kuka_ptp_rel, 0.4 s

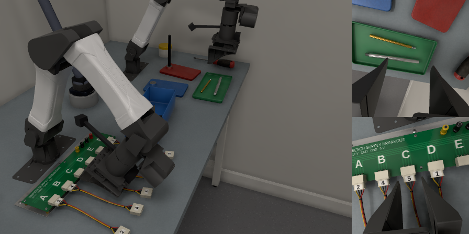R joints -10 24 112 79 94 -6, 221 -346 35, -57 4 -82, 6 100 0, 38. L joints 1 28 72 83 92 2, 398 297 114, -5 4 -100, 0 100 4, 75. Camera 587 -824 579, -23 80 -55, 96 30 2

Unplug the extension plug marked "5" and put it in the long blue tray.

R: PTP_REL {A1 -0.25, A2 0.65, A3 1.77, A4 -2.02, A5 0.30, A6 0.01}
R: GRIP(38.4)
